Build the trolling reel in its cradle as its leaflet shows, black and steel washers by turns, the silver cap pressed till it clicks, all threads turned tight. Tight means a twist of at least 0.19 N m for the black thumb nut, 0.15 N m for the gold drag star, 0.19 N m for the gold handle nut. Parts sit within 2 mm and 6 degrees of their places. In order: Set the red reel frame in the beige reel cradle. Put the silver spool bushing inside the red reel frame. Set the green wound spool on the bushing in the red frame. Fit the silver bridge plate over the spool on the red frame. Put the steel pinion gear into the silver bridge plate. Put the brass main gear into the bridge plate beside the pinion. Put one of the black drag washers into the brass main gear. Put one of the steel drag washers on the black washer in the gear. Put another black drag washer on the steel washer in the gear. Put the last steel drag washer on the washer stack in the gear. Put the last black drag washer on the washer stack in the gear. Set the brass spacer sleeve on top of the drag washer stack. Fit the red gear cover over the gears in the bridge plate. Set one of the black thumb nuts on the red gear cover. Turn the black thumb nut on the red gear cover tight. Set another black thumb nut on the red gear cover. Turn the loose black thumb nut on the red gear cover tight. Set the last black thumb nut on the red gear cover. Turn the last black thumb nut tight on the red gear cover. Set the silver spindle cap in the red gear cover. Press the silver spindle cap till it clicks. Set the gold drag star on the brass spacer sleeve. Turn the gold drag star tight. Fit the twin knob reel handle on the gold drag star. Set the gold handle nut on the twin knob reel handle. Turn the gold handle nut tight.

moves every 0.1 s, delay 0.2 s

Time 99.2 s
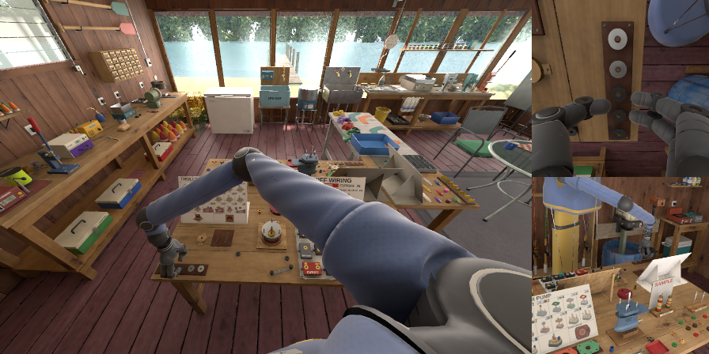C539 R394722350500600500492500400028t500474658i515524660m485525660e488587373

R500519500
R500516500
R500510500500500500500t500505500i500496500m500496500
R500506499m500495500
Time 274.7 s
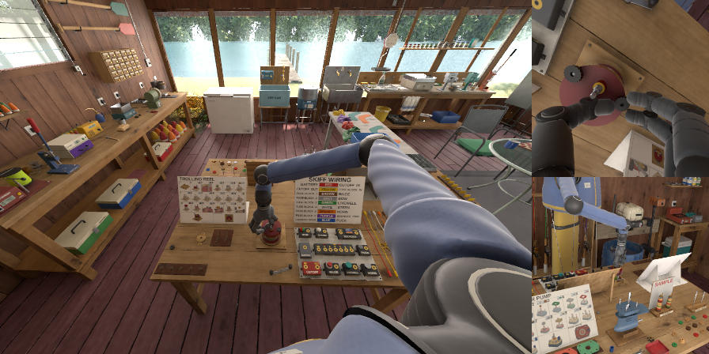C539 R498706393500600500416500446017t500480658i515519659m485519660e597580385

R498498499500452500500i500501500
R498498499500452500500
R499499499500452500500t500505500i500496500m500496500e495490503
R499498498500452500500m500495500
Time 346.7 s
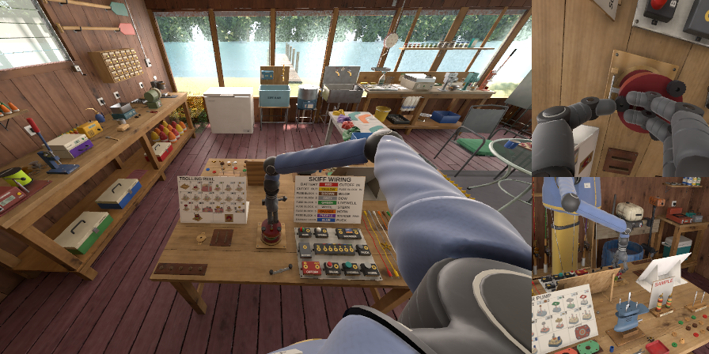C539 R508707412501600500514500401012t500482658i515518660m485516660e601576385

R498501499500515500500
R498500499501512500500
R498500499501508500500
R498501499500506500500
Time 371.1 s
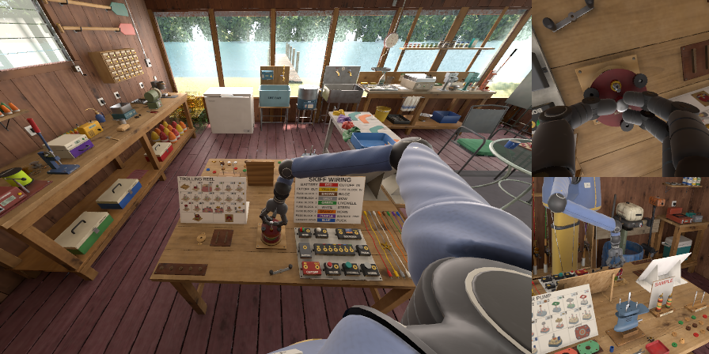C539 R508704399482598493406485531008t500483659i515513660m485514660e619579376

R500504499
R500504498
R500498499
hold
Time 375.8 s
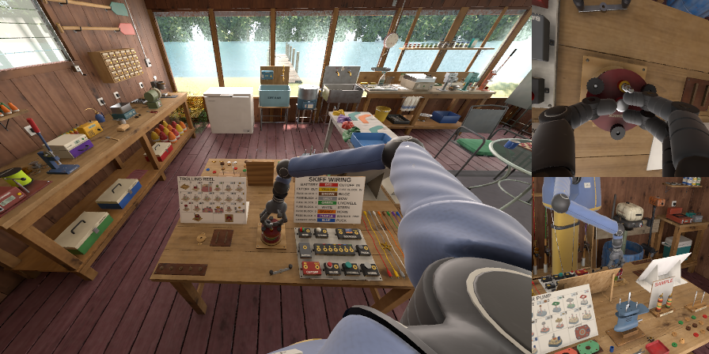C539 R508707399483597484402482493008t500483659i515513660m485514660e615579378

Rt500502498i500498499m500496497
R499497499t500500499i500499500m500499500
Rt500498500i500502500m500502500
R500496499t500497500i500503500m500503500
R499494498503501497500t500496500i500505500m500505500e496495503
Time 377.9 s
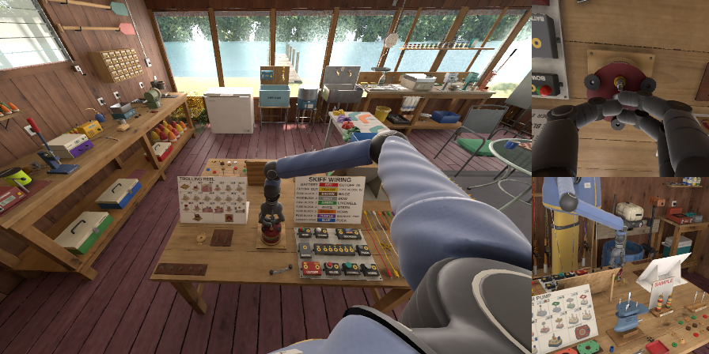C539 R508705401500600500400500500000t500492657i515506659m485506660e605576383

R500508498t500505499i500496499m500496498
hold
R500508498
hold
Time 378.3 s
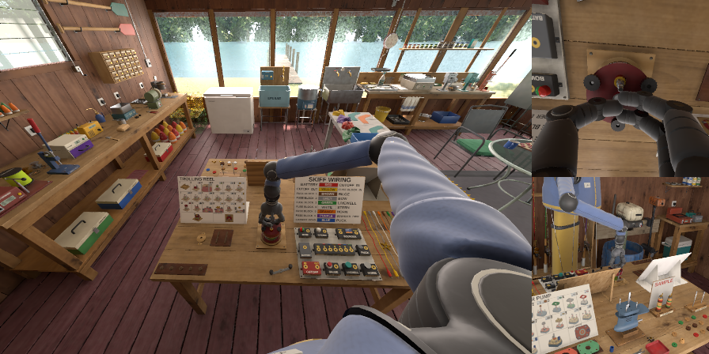C539 R507706401500600500400500500000t500492656i515505658m485505659e604577384

hold
R500500499t500507497i500493498m500494497
R501490498t500509496i500492497m500492496
R505471498t500502498i500499499m500500498e511484498
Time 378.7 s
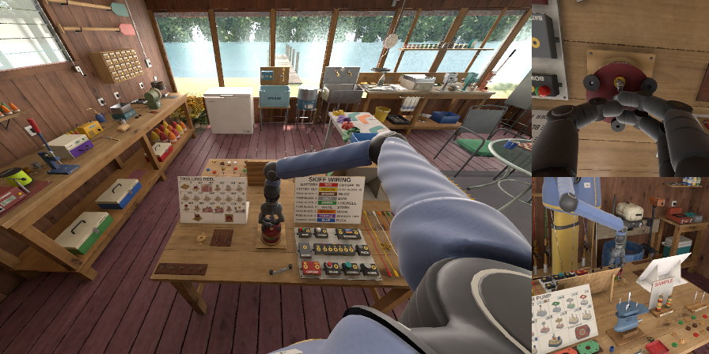C539 R507706401500600500400500500000t500493656i515505657m485505659e604577384

R513453497t500488501i500513501m500513501e520473495
R532453495t500480504i500516501m500516501
R550465492500499500500t500479503i500521502m500520502
R564482491500497499500
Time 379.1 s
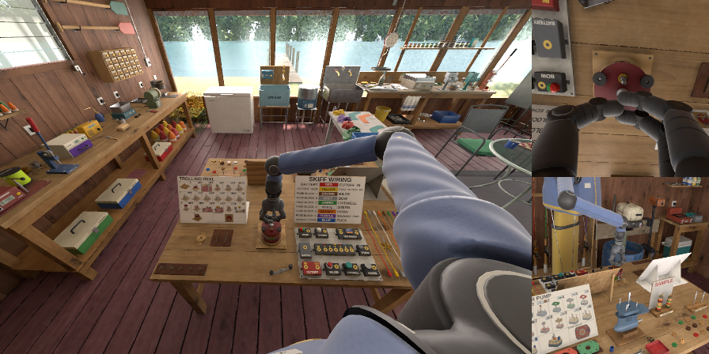C539 R510696400500600500400500500000t500492656i515507658m485507658e609571382

R569493492500496499500e557492465
R570499492499495499500t500498500e557493461
R569499492499494500500e554494458
R568498491500492499500m500501500e553494455
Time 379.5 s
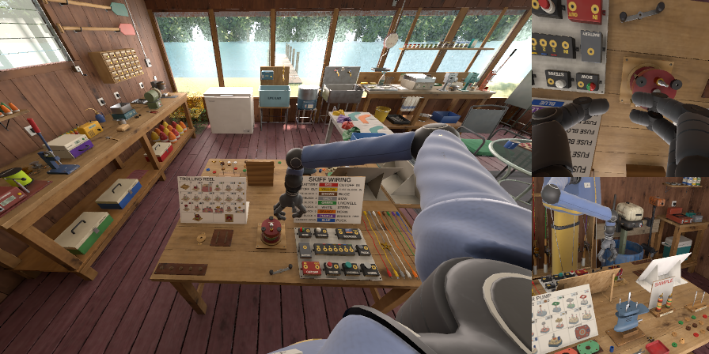C539 R534688398500600501400500497033t500471659i515527660m485526660e631565371

R569498491500491499500e550494453
R569498491500490499500e546493452
R569499491500489499500
R568498491500489499500
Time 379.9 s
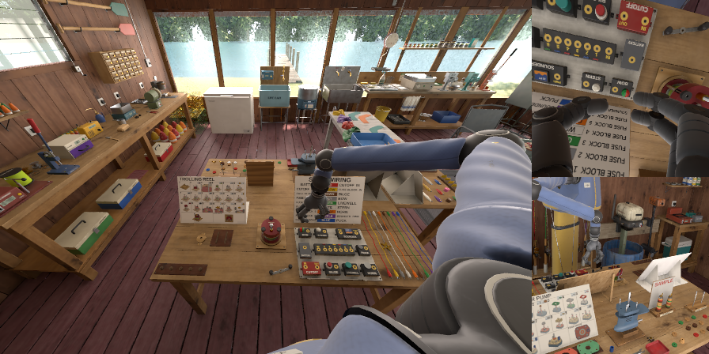C539 R563688395500600501401500486035t500470659i515528660m485527660e653562352

R568499491500488499500
R569498491500488499500
R569499491500489499500
R569502491500490499500
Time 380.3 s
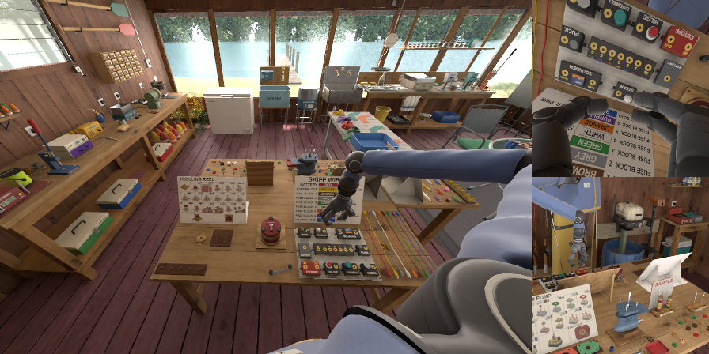C539 R591688393500600500405500470035t500470659i515528660m485528660e670560332

R569508491500490499500
R569522492500491500500
R569536492500493500500e509500476
R569545491501495499500e505502485
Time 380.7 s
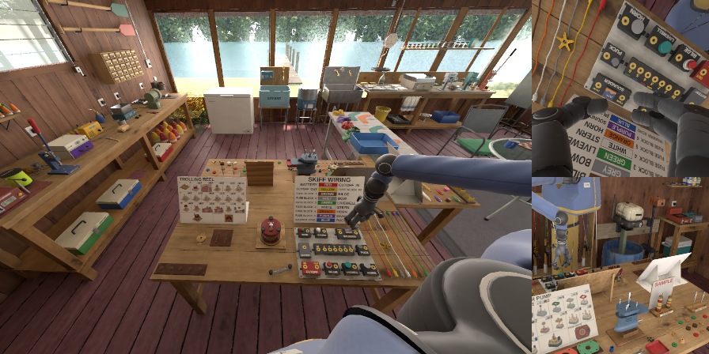C539 R620690390500600500411500455035t500470659i515528660m485528660e681558313

R568548491501496499500e502503492
R565548491501497499500e499504500
R560544492501498499500
R544531493
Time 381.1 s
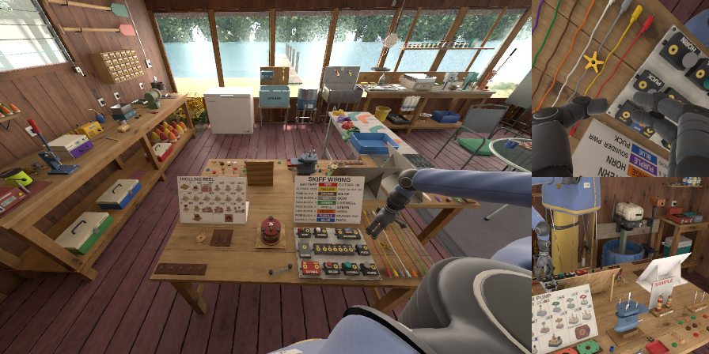C539 R649708388499600499415499447035t500470659i515528660m485528660e684558306

R526518495502499499500
R510507497
hold
hold
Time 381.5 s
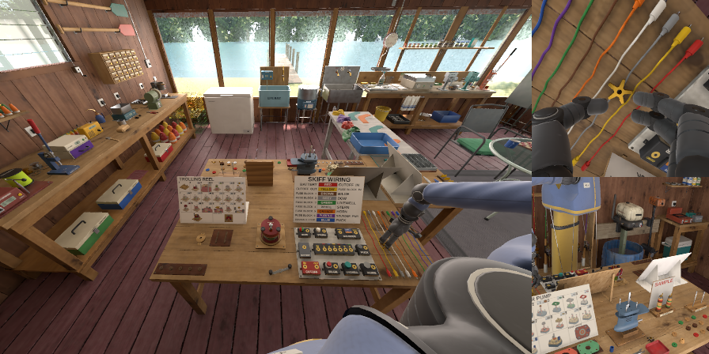C539 R668722385500600499416499445035t500470659i515528660m485528660e683560307

R498498500
hold
hold
hold
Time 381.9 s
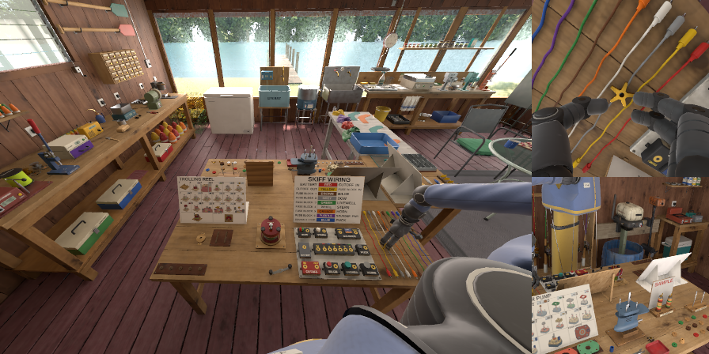C539 R669723385500600500416500445035t500470659i515528660m485528660e683560307

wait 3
R499498499
hold
hold
R499501499500485500500
R499503499499470500500
R499504498499462500500
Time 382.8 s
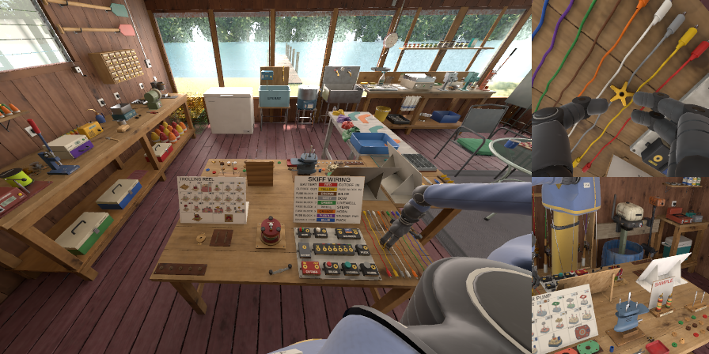C539 R669723386500600501416501445035t500470659i515528660m485528660e683560307

R499504498500462500500
R500503498500462500500
R500503498500462500500
R499503499500462500500
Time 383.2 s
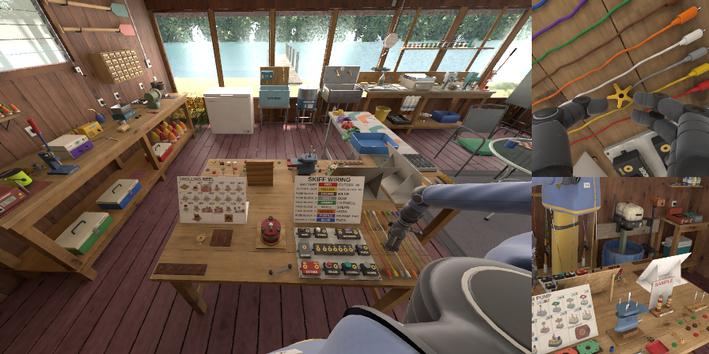C539 R669725385500600500452500412035t500470659i515528660m485528660e682560309

R499504498500463500500
R499508498500468500500
R499511498500476500500
R499513499500487500500
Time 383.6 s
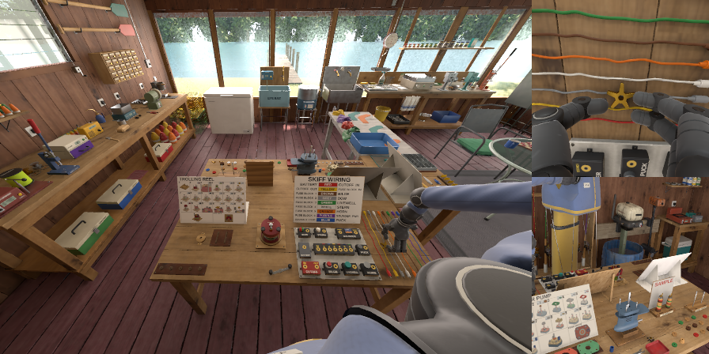C539 R669727385500600500505500400035t500470659i515528660m485528660e681560311

R499511499500495500500t500505500i500496500m500496500
R499507498t500513500i500488500m500488500
R499502498t500502499i500499499m500499499
Rt500505497i500496498m500496498
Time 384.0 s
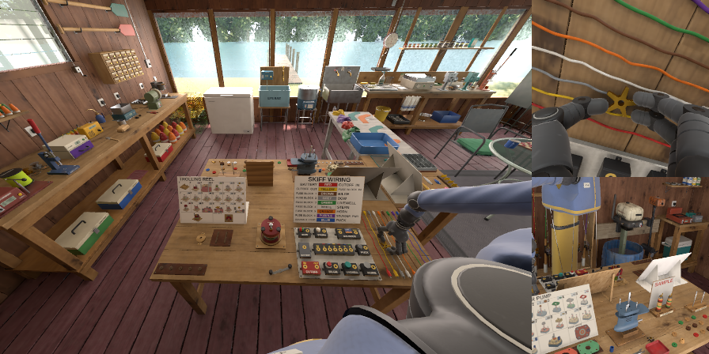C539 R669733385500600499528499404033t500472659i515527660m485527660e680562314

Rt500510493i500492495m500492495
Rt500516492i500487494m500487494
hold
Rt500515492i500487495m500486495
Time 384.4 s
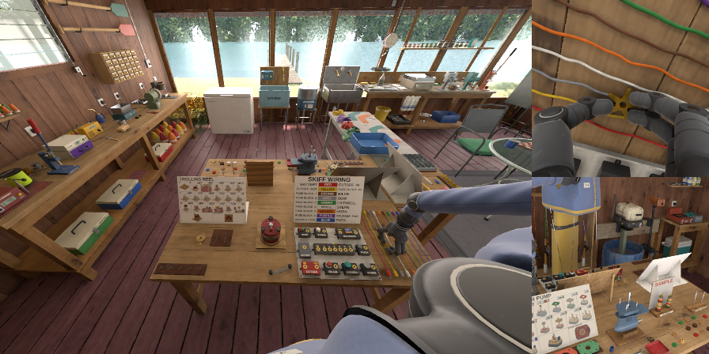C539 R668734385500600499528500404020t500479657i515521659m485521659e679563315

hold
Ri500486494m500486494
hold
R500498499
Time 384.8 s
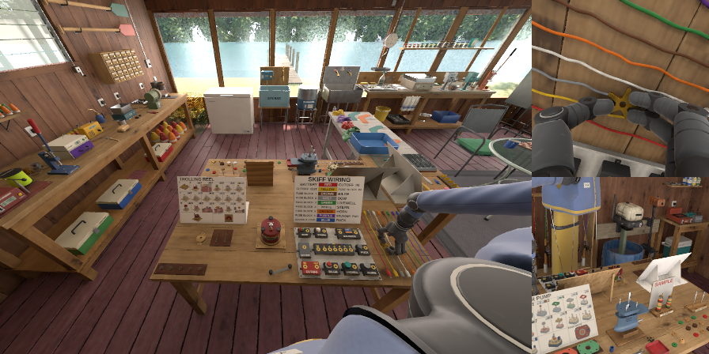C539 R669733385500600500528500404020t500479658i515521660m485521660e679563315

R500493499
R499484499
R495467500
R489453500
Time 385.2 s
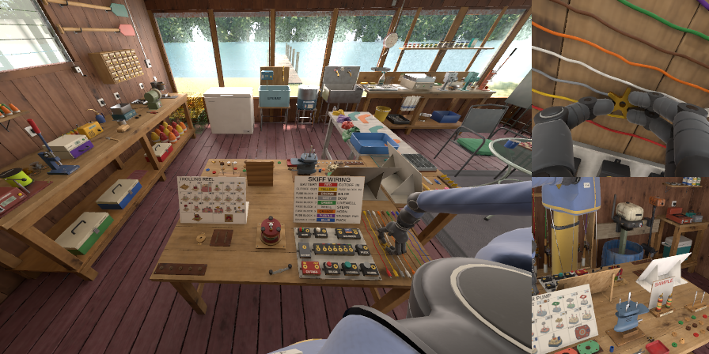C539 R669733385500600499528500404020t500479658i515521660m485521660e680562314

R474446500
R457445501500501500500
R443445503
R436446504499501500500
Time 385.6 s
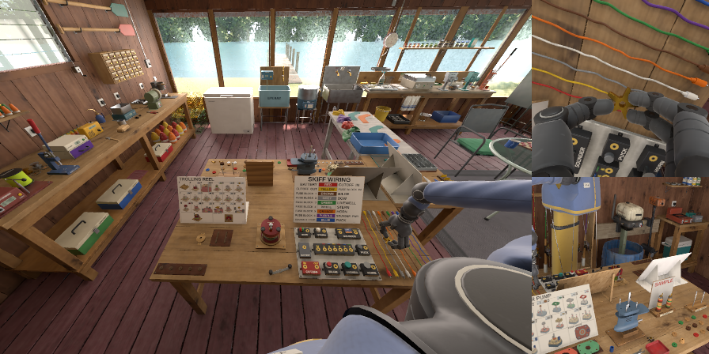C539 R663716385500600500527500404019t500479659i515521660m485521660e684557305

R433446504499502500500
R432449504499503501500
R432461503499503501500
R432476503499503500500
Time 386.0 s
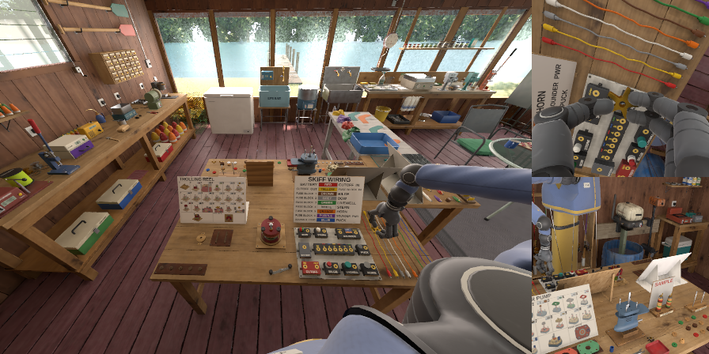C539 R639694387500600501525501403019t500479659i515521660m485521660e685555303

R431488503499504500500t500516490i500487494
R431495503499505501500
R432499502499505501500
R432499502499505500500
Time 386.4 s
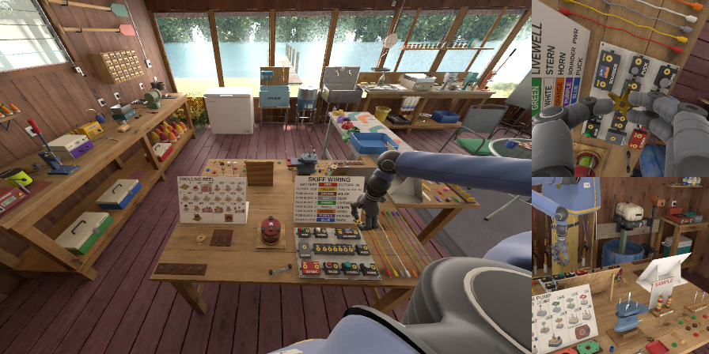C539 R612683388500600501520501402019t500479659i515521660m485521660e680558314

R433498502500506500500e469500551
R433498501500506501500e465496551
R427498502500506501500e461496554
R421498502500506500500e454502558
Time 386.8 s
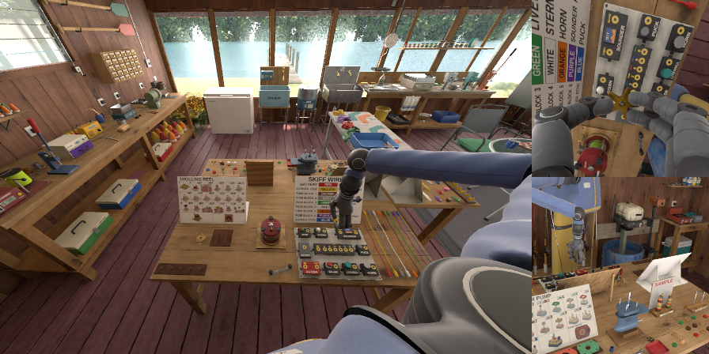C539 R586683388500600500513499401019t500479659i515521660m485521660e670562332

R426497503500505500500e453502552
R434499502500504501500
R434498502500503501500
R435498501500503501500
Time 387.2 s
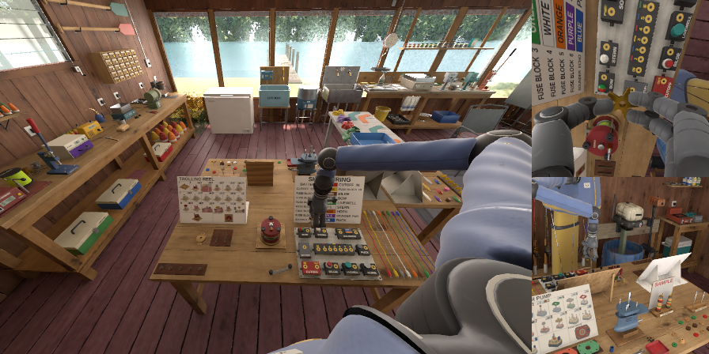C539 R557683389500600500505500400019t500479659i515521660m485521660e651562354

R433498501
R434499501500502500500e443502537
R437500502e441491535
R443501501e447492528
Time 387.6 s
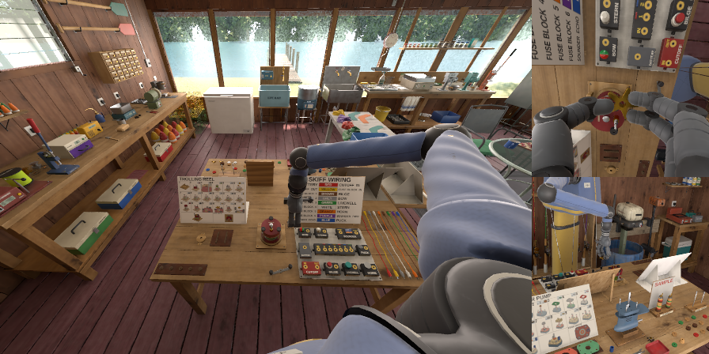C539 R530683390500600500501500400019t500479659i515521660m485521660e630565371

R459505501e464501517
R476509499e479505509
R492509498e492506503
R498506499e499506500
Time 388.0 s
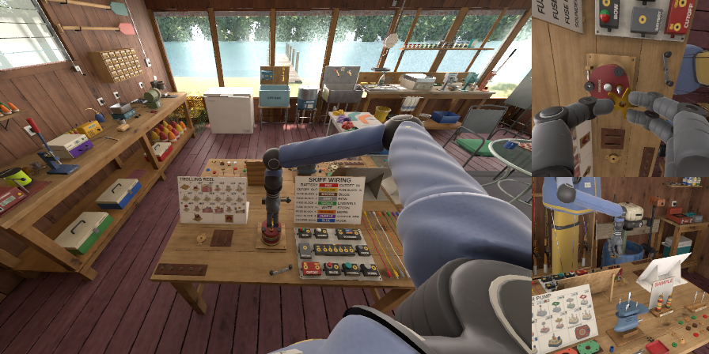C539 R507685391500600500500500400019t500479659i515521660m485521660e608563383

R500505499
R499503499
R499502498
hold
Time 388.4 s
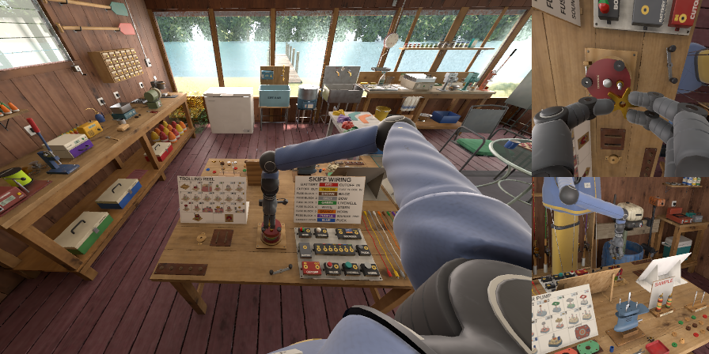C539 R505688391500600500500500400019t500479659i515521660m485521660e605565384

R499500499
hold
R500499499500501500500
hold
